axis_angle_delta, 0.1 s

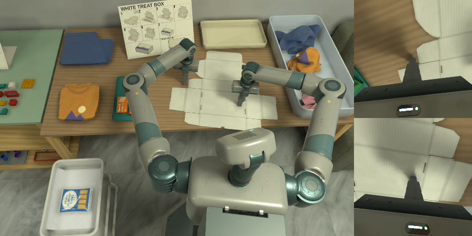R 624 -89 775, 0 -1 -100, 0 -100 1, 0. L 731 219 787, 0 0 -100, -7 -100 0, 0. Base. Camera -260 169 1981, 53 5 -85, 11 -99 1

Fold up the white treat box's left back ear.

right position: 0.1 -0.1 -0.9; gripper: 0.0
left position: 0.1 -0.1 -0.4; rotation: 0.22 0.96 -0.15 0.1
base: 0.0 0.0 0.0
